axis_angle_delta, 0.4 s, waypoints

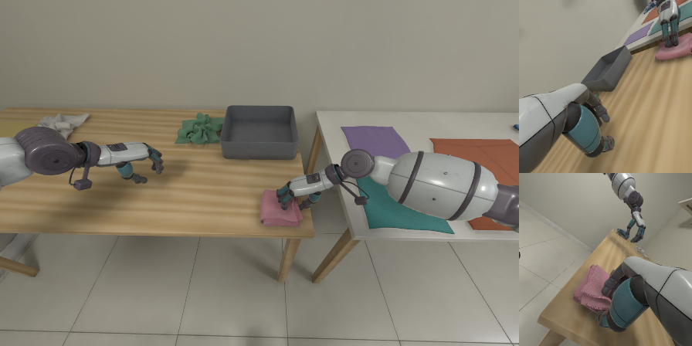R 577 -118 807, 2 21 -98, 3 98 21, 37, tips 21 29 153, 29 86 155, 6 87 154. L 637 363 906, 17 0 -98, -75 64 -14, 31, tips 22 -33 153, 30 -84 154, 6 -84 154. Base. Head 0 49. Camera 212 0 1394, 66 0 -75, 0 -100 0

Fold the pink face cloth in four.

right position: 0.0 0.5 -0.4; rotation: 1.00 -0.02 0.01 1.6; gripper: 2.4; thumb: 0.0 0.6 0.0; index: 0.0 -1.0 -0.1; middle: 0.0 -0.8 0.0
left position: 0.0 0.0 0.0; gripper: 3.1; thumb: 0.0 0.1 0.0; index: 0.0 -0.1 0.0; middle: 0.0 0.0 0.0
base: 0.0 0.0 0.0
